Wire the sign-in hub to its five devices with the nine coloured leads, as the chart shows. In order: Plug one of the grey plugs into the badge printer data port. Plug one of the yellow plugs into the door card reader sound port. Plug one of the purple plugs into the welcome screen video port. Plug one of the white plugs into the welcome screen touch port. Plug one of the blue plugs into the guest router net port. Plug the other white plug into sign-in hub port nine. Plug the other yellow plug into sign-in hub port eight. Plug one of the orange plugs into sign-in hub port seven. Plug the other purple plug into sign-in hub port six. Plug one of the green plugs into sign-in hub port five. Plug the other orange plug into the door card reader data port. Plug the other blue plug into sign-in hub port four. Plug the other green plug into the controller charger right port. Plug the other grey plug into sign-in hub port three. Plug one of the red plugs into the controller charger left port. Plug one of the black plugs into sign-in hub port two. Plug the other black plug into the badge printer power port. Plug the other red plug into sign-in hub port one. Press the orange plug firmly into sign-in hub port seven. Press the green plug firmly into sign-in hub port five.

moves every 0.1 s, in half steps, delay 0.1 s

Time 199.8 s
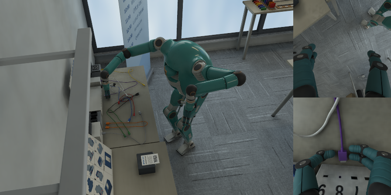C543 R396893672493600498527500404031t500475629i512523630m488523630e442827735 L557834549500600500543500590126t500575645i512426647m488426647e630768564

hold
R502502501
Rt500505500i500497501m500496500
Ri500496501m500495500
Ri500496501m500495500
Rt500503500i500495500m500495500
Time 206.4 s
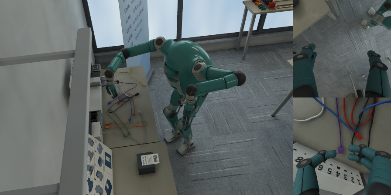C543 R412875653495600495573500431025t500479629i512521630m488521630e440820727 L557834549500600500543500590126t500575645i512426647m488426647e630768564

R549490531499422497500t500499500i500500501m500500501
R550496533499420497500t500502500i500498500m500498500
R550504533499420497500t500500501i500501500m500501500
R550514533499420497500
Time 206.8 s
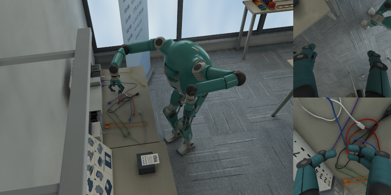C543 R422872660498600493599500484024t500479629i512520631m488520631e440818737 L557834549500600500543500590126t500575645i512426647m488426647e630768564

R547526530499424497500i500501500m500501500
R545534529499430497500
R541534526499444497500
R530530521501460498500
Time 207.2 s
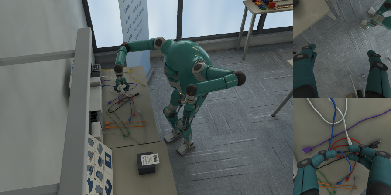C543 R433877666503600493591500541024t500479630i512520631m488520630e442818745 L557834549500600500543500590126t500575645i512426647m488426647e630768564

R518520513501478498500
R507510505500492500500
R502502501500498500500
R500500500
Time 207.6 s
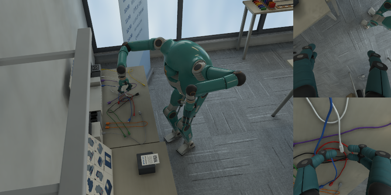C543 R438882669504600494582500558024t500479630i512520631m488520630e443819748 L557834549500600500543500590126t500575645i512426647m488426647e630768564

hold
hold
R496520495510490507500t500501499
R494538491517482514500t500503498i500498499m500498499
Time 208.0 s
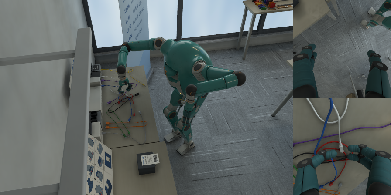C543 R438882669503600495581500559024t500479630i512520631m488520630e443819748 L557834549500600500543500590126t500575645i512426647m488426647e630768564

R496544492512488511500t500501500i500498500m500498500
R497538498505496503500t500502499i500498499
R498524499502498501500t500504499i500497499m500497499
Rt500500501i500500501m500500501
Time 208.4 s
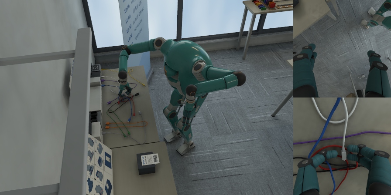C543 R437891668498600503576500565020t500481629i512518630m488519630e443824741 L557834549500600500543500590126t500575645i512426647m488426647e630768564

hold
Ri500501501m500501501
hold
Rt500499500
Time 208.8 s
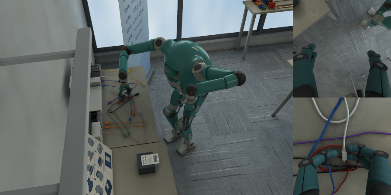C543 R437892668497600503576500565020t500481630i512518631m488519631e443824741 L557834549500600500543500590126t500575645i512426647m488426647e630768564

hold
R499500502498498499500
R498500503497496498500
R498502503
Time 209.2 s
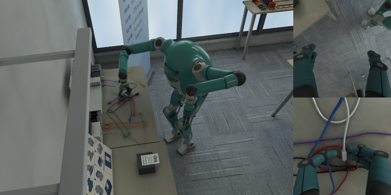C543 R436891668498600503575500566021t500480630i512518631m488519631e443824741 L557834549500600500543500590126t500575645i512426647m488426647e630768564

hold
R499502502
Rt500505500i500495500m500495500
hold
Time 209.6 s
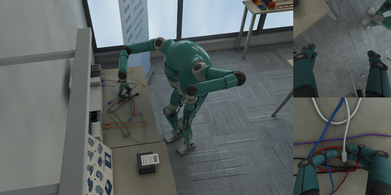C543 R436892668498600502575500566021t500481630i512518631m488518631e443824742 L557834549500600500543500590126t500575645i512426647m488426647e630768564

Rt500505500i500495500m500495500
Rt500503500i500495500m500495500
Rt500503500i500495500m500495500
Rt500503500i500495500m500494500
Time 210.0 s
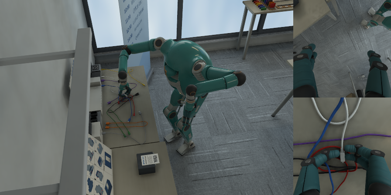C543 R436892669498600502575500566009t500486630i512512631m488513631e443824742 L557834549500600500543500590126t500575645i512426647m488426647e630768564

Rt500501500i500494500m500500499
Rt500500499i500499499m500498499
Rt500503498i500497498m500496498
Rt500506496i500495497m500493497
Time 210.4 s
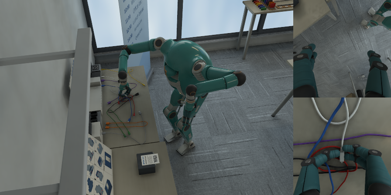C543 R436892669498600502575500566006t500486630i512509631m488511631e443824742 L557834549500600500543500590126t500575645i512426647m488426647e630768564

Rt500508495i500494496m500492496
hold
R500496500498500499500
R500486500497500498500
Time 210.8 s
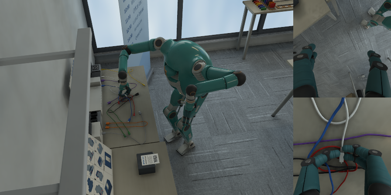C543 R436892668498600502575500566005t500487629i512508630m488510631e443824742 L557834549500600500543500590126t500575645i512426647m488426647e630768564

R503476502496500495500
R509468508493500493500e498474520
R514468515491500492500
R517482517495500494500
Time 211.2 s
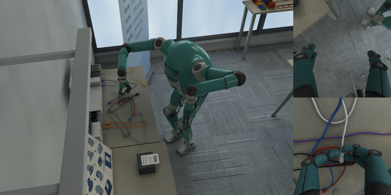C543 R437886670502600497575500566005t500487629i512508630m488510631e443821745 L557834549500600500543500590126t500575645i512426647m488426647e630768564

R516496516495500497500
R509502508
hold
R500500500501500498500
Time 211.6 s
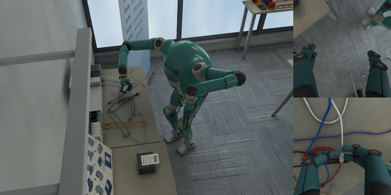C543 R440885672504600494575501566005t500487629i512508630m488510631e444818750 L557834549500600500543500590126t500575645i512426647m488426647e630768564

hold
hold
R510504510500486500500
R520506516500470500500
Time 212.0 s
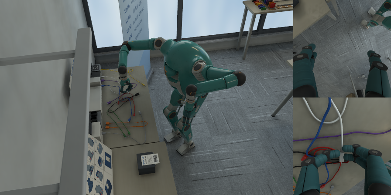C543 R440885672505600495574500567005t500487629i512508630m488510631e444818750 L557834549500600500543500590126t500575645i512426647m488426647e630768564

R526508523500456500500
R527510521498450499500
R524518519499452497500
R517526514501460498500
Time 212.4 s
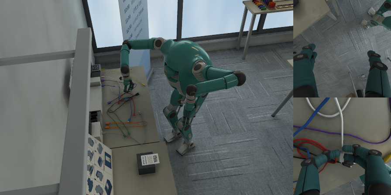C543 R446887677506600496548500588005t500487629i512508630m488510631e445817753 L557834549500600500543500590126t500575645i512426647m488426647e630768564

R510528507500476500500
R503526502500490500500
R502516501
hold
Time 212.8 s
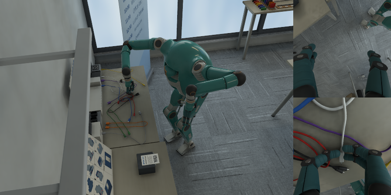C543 R448893678507600498533500594005t500487629i512508630m488510631e445819754 L557834549500600500543500590126t500575645i512426647m488426647e630768564

hold
R500502500t500506497i500496498m500495498
Rt500499499i500503499m500502499
Rt500492500i500511500m500510500
Rt500489501i500513501m500512500
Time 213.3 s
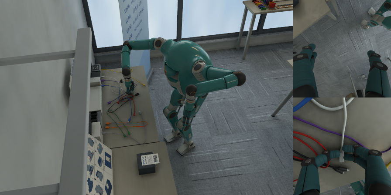C543 R448893678507600498534500594005t500487629i512509630m488510631e446820754 L557834549500600500543500590126t500575645i512426647m488426647e630768564

Rt500490501i500512501m500511500
Rt500495500m500506500
Ri500503500m500502500
hold
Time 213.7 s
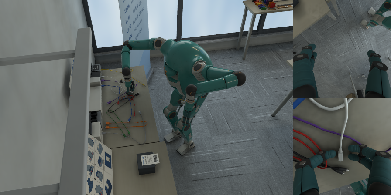C543 R448893678507600498534500594029t500476630i512522631m488522630e446820754 L557834549500600500543500590126t500575645i512426647m488426647e630768564

hold
hold
hold
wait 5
R500494500500506500500
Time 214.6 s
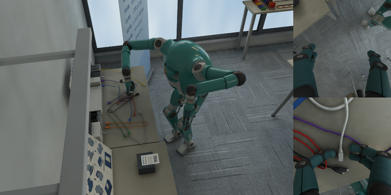C543 R448893678507600498534500594030t500476629i512523631m488523631e446820754 L557834549500600500543500590126t500575645i512426647m488426647e630768564

R501488498500510500500
R502488501500508500500
R502492504
R504496508
